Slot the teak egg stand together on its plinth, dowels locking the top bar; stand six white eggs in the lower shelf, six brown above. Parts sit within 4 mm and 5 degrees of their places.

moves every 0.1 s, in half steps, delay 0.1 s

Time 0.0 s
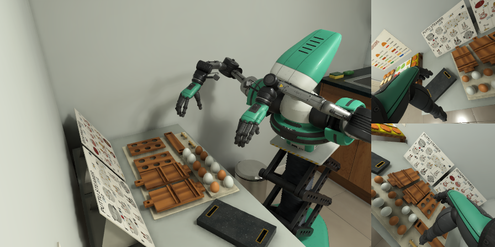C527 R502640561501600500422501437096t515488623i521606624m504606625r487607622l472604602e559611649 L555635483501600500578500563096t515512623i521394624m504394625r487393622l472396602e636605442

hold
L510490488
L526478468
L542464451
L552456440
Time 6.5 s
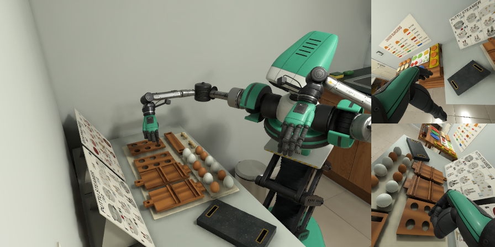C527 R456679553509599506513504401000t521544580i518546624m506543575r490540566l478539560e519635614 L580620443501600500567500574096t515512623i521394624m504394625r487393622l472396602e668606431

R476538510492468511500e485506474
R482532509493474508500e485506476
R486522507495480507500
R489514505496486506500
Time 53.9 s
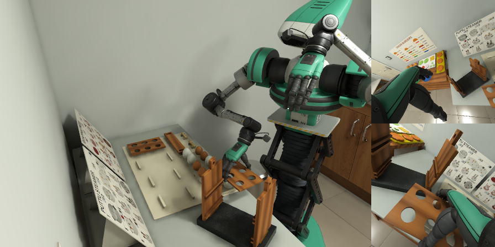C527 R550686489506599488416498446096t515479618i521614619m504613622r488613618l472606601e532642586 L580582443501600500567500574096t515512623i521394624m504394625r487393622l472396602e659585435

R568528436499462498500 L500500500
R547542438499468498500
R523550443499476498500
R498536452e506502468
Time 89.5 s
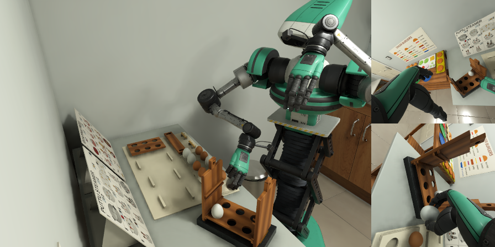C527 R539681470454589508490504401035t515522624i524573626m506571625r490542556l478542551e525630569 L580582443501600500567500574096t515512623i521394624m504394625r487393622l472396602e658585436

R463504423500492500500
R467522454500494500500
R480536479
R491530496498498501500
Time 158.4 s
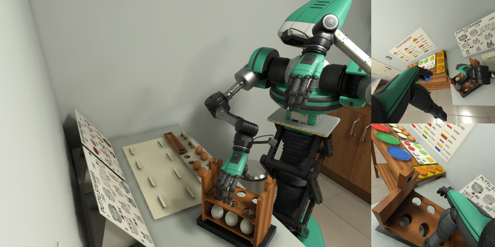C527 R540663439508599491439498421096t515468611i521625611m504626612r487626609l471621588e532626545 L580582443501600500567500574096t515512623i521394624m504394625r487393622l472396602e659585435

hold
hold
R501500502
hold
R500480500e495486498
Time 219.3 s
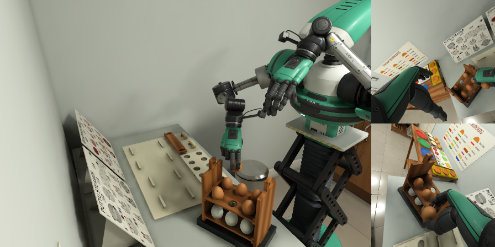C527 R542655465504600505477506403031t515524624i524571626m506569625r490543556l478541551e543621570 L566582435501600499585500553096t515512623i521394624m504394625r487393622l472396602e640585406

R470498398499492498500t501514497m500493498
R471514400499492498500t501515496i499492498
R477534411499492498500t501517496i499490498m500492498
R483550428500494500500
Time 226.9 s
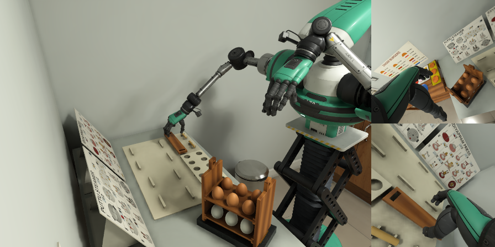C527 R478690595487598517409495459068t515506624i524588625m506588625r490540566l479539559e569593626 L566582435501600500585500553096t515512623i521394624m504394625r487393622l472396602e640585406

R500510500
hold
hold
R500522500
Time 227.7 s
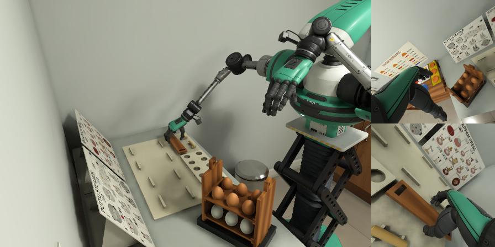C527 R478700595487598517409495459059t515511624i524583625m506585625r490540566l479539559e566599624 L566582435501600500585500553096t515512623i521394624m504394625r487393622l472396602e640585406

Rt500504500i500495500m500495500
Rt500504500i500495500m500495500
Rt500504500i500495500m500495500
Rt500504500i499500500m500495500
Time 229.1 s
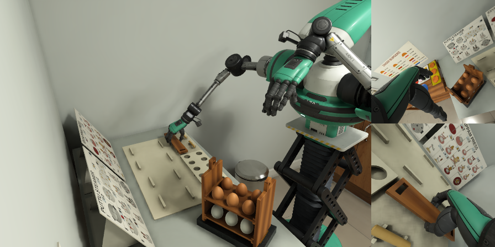C527 R478702595487598518409495459044t515517624i524576626m507576625r491540560l479539555e565601623 L566582435501600500585500553096t515512623i521394624m504394625r487393622l472396602e640585406

R502474499
R502448499
R505428488500498500500t503532491r499501499l500501499
R514422470500496500500
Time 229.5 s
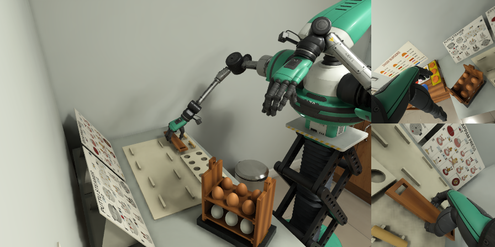C527 R478697595486597518409495459044t515517624i524576626m507576625r491540557l479539553e567598625 L566582435501600500585500553096t515512623i521394624m504394625r487393622l472396602e640585406

R524428445502494499500
R530436424502494499500i498483496m499484495r500502499l500501499
R535446410500492500500
R537452407500492500500
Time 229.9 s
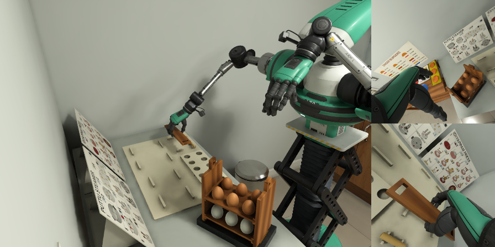C527 R483681583486597518411495455044t515517624i524576625m507576625r490542556l478541552e571590627 L566582435501600500585500553096t515512623i521394624m504394625r487393622l472396602e640585406

R538458404500492500500
R538460404500492500500
R540460403500492500500
R539462401499490498500
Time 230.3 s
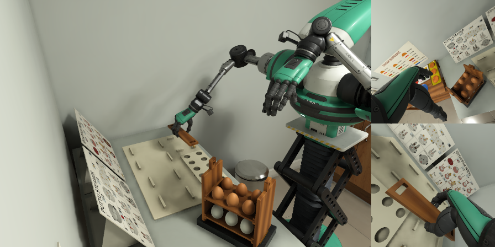C527 R490673565484597517413495451044t515517624i523576625m507576625r490543556l478541551e570591627 L566582435501600500585500553096t515512623i521394624m504394625r487393622l472396602e640585406

R537462402499490498500
R538462404500492500500
R538460404501492502500
R540462403500490500500e461538464
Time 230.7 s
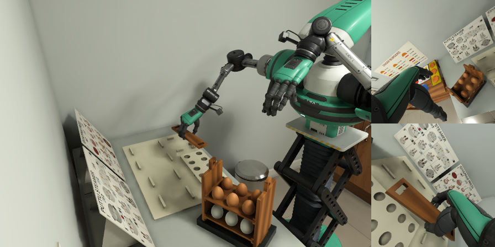C527 R498665544483597516416495446044t515517624i523576625m507576625r490543556l478541551e565596623 L566582435501600500585500553096t515512623i521394624m504394625r487393622l472396602e640585406

R539462401500490500500e457540455
R537462402500490500500e454540445
R538464404500490500500e455544438
R537462402500490500500e453540430
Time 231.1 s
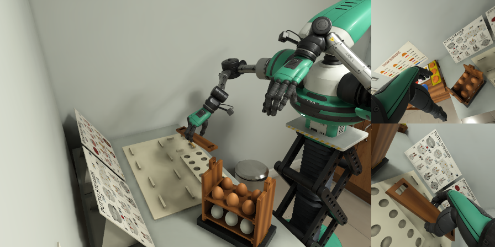C527 R508656521482597515421495439044t515517624i523576625m507576625r490543556l478541551e554607611 L566582435501600500585500553096t515512623i521394624m504394625r487393622l472396602e640585406

R539462401500490500500e454534423
R540462403500492500500
R538460404500492500500
R537462402500490500500
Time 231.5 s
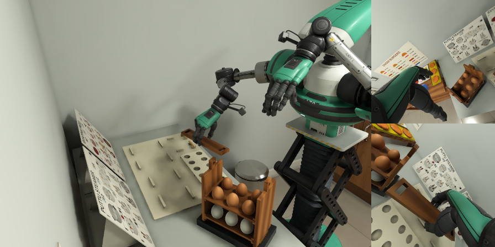C527 R516649501481597514425495434044t515517624i523576625m507576625r490543556l478541551e545614593 L566582435501600499585500553096t515512623i521394624m504394625r487393622l472396602e640585406

R539462401500490500500
R540462403500492500500
R537462402501492502500
R537464402499492503500t504532491l500501500e488488398
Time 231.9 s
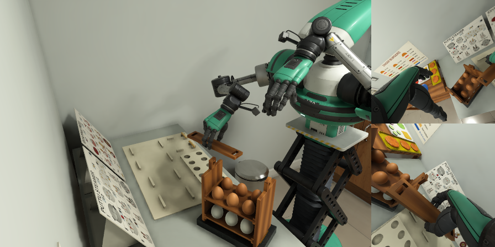C527 R523642483481597513429495430044t515517624i523576625m507576625r490543556l478541551e541616577 L566582435501600499585500553096t515512623i521394624m504394625r487393622l472396602e640585406

R537464402498490501500e495482399
R537464400500490500500e503480400
R536466399500492500500e511478400
R535472401498492501500
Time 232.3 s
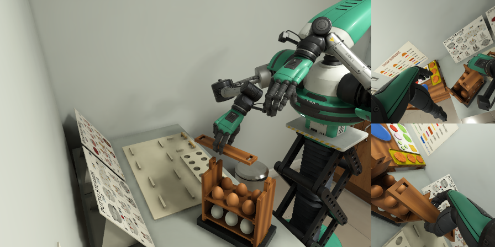C527 R532633459479597512434495425044t516517624i523576625m507576625r490543556l478542551e541611549 L566582435501600499585500553096t515512623i521394624m504394625r487393622l472396602e640585406

R530480410498492501500
R525492426498494501500
R516512452498494501500
R506528477
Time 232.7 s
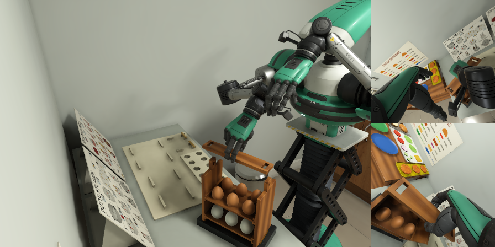C527 R537630443478597512437495422044t516517624i523576625m507576625r490543556l478542551e545609537 L566582435501600500585500553096t515512623i521394624m504394625r487393622l472396602e640585406

R502524495
R500510500
hold
hold
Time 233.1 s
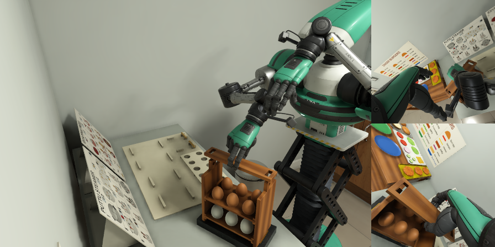C527 R538634440478597511439495421044t516517624i523576625m507576625r490543556l478542551e546610535 L566582435501600500585500553096t515512623i521394624m504394625r487393622l472396602e640585406

R502506504502498499500
R503514505502496499500
hold
hold
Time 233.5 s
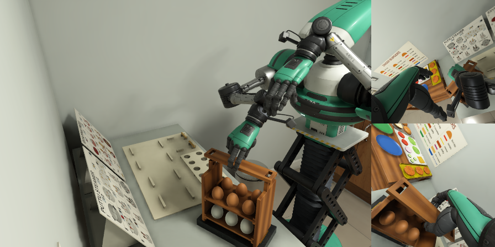C527 R539636440478597511440495420044t516517624i523576625m507576625r490543556l478542551e546612536 L566582435501600500585500553096t515512623i521394624m504394625r487393622l472396602e640585406

R500498500
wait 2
R502502499
R502506499t501532491i499484497m499485496
R500508500
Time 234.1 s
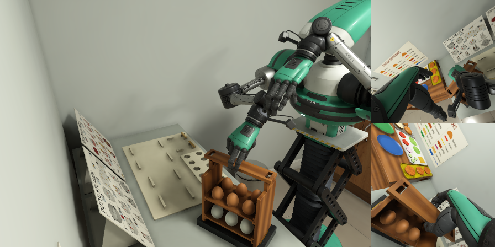C527 R539637440478597511440495420044t516517624i523576625m507576625r490543556l478542551e546612536 L566582435501600500585500553096t515512623i521394624m504394625r487393622l472396602e640585406

R500508500
R502506499
R503504501
R503506501
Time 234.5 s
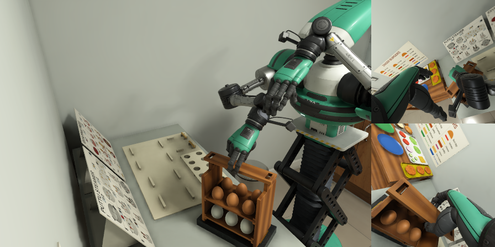C527 R539638440478597511440495420044t515517624i524576626m506576625r490543556l478542551e546613536 L566582435501600500585500553096t515512623i521394624m504394625r487393622l472396602e640585406

R503510501
R502508499
hold
hold
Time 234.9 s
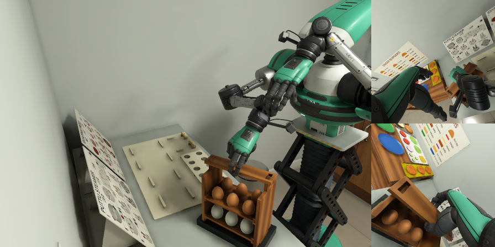C527 R539640440478597511440495420044t515517624i524576626m506576626r490543556l478542551e546613536 L566582435501600500585500553096t515512623i521394624m504394625r487393622l472396602e640585406

hold
R500490500
R499482503
R499478503
R498480501
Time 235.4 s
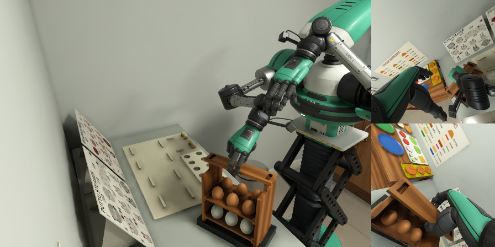C527 R539638440478597511440495420044t515517624i524576626m506576625r490543556l478542551e546612536 L566582435501600500585500553096t515512623i521394624m504394625r487393622l472396602e640585406

R500486500
hold
hold
hold
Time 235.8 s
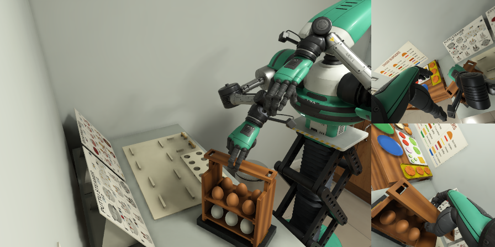C527 R539636440478597511440495420044t515517624i524576626m506576625r490543556l478542551e546612536 L566582435501600500585500553096t515512623i521394624m504394625r487393622l472396602e640585406

R500500500501502502500
R503502501500504504500
hold
hold
R500500500
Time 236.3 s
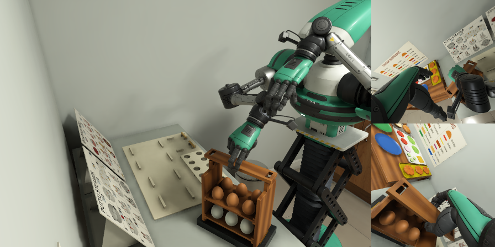C527 R539636440476597511439494421044t515517624i524576626m506576625r490543556l478542551e546612535 L566582435501600500585500553096t515512623i521394624m504394625r487393622l472396602e640585406

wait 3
R499502498
R499504498
R499508498e497498504
R500508500
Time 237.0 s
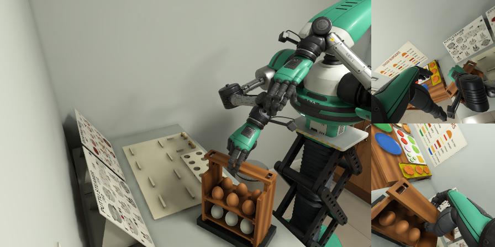C527 R539638440476597511439494421044t515517624i524576626m506576625r490543556l478542551e546612535 L566582435501600500585500553096t515512623i521394624m504394625r487393622l472396602e640585406

R501506502
R505504502
R503508501t504532491
R501510502
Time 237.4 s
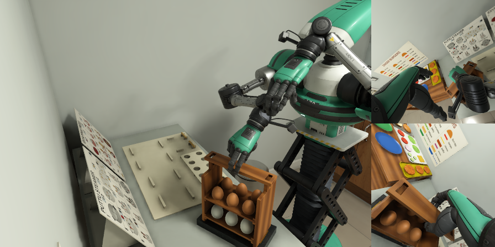C527 R539639440476597511439494421044t515517624i524576626m506576625r490543556l478542551e546612535 L566582435501600500585500553096t515512623i521394624m504394625r487393622l472396602e640585406

R500508500
hold
hold
hold
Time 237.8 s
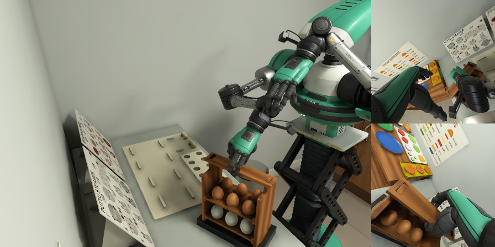C527 R539640440476597511439494421044t515517624i524576626m506576625r490543556l478542551e546613536 L566582435501600500585500553096t515512623i521394624m504394625r487393622l472396602e640585406

R501514502499500498500
R501528502498500496500
R500536500495500496500
R500532500t502524495i499487498m499488497
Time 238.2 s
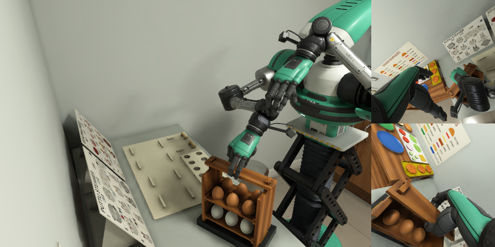C527 R539645440478597510439494421044t516517624i524576626m506576625r490543556l478542551e546615537 L566582435501600500585500553096t515512623i521394624m504394625r487393622l472396602e640585406

R501520502499500498500t500508499i500496499m500496499
Rt500499500i500501500m500501500
R500502500t500499500i500501500m500501500
Rt500499500i500502500m500502500
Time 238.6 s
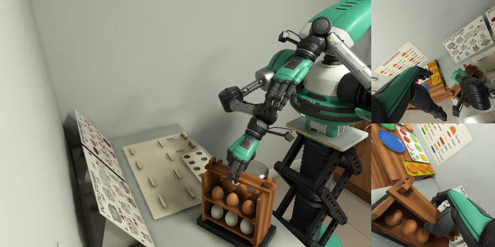C527 R539648440479597509439494421048t515515625i524578626m506578626r490543556l478542551e547617538 L566582435501600500585500553096t515512623i521394624m504394625r487393622l472396602e640585406

Rt500498500i500502500m500502500
Rt500494500i500505500m500505500r500499501l500499501
R500498500t500490500i500510500m500510500r500499502l500500503
Rt500493500i500507500m500507500r500498506l500499504
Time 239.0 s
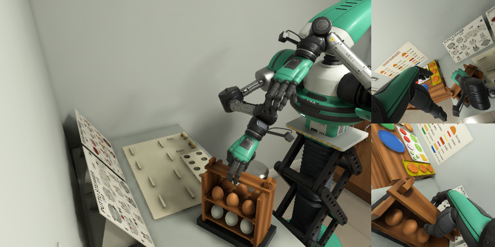C527 R539648440479597509439494421056t515511625i524582626m506582626r490542557l478541552e547617538 L566582435501600500585500553096t515512623i521394624m504394625r487393622l472396602e640585406

Rr500499504
R500496500r500497504l501497504
R501482502r500498503l501498503
R501466502t500501500r500499503l501499503
